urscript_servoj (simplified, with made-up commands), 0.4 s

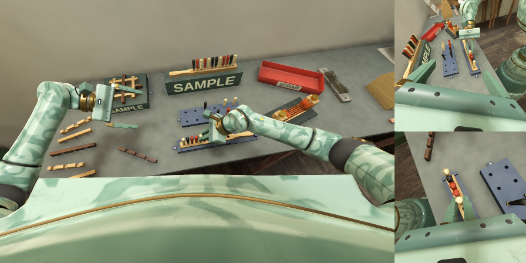R joints 36 33 -72 98 -136 56 -47, 357 -24 84, 7 59 -80, 100 -7 4, 14. L joints 9 40 -9 100 130 -94 109, 390 208 241, 8 -89 -44, -92 11 -38, 110. Torso joints 511. Camera 85 -1 678, 45 -1 -90, -1 -100 0
right: servoj([0.6198, 0.5674, -1.2647, 1.7137, -2.3663, 0.9746, -0.8201])
right: rq_move(222)
left: servoj([0.1599, 0.7061, -0.1547, 1.7434, 2.2729, -1.6333, 1.9102])
left: rq_move(0)
set_torso([0.511])

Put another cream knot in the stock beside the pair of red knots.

right: servoj([0.6089, 0.5583, -1.2673, 1.6858, -2.3591, 0.9546, -0.8341])
right: rq_move(227)
